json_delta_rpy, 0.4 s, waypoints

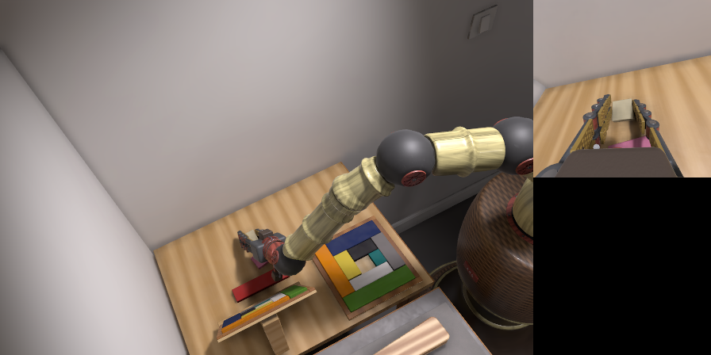R 756 -320 32, 25 -74 -62, -96 -14 -22, 43. Base. Camera 760 414 1239, -8 -61 -79, -94 31 -14

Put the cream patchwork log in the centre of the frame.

{"arm": {"position": {"x": 0.1, "y": 0.2, "z": 8.5}, "rotation": {"roll": 0.0, "pitch": 0.1, "yaw": 0.0}, "grip": 0.26}, "base": {"forward": -0.1, "left": 0.0, "turn_left": 0.0}}
